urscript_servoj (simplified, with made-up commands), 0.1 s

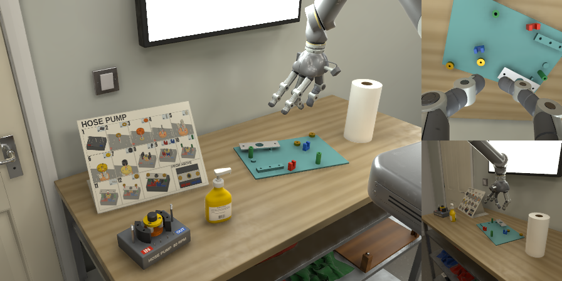R joints -4 42 -20 90 6 55 -137, 678 -105 1031, 8 1 -100, -15 99 0, 18, tips 0 -22 176, 30 125 157, 0 20 178, -30 124 157. Torso joints 878. Base. Camera -308 716 1535, 80 -38 -46, -44 -90 -1
servoj([-0.0646, 0.7341, -0.3467, 1.5717, 0.1012, 0.9579, -2.3979])
rq_move(225)
set_thumb([0.000, -0.022, 0.176])
set_index([0.030, 0.125, 0.157])
set_middle([0.000, 0.020, 0.178])
set_ring([-0.030, 0.124, 0.157])
set_torso([0.878])
set_base([0.000, 0.000, 0.0000])

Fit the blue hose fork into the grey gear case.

servoj([0.0342, 0.8095, -0.2730, 1.5555, 0.1541, 0.8504, -2.5166])
set_middle([0.000, 0.020, 0.179])
set_ring([-0.030, 0.125, 0.156])
set_base([0.000, 0.000, 0.0004])
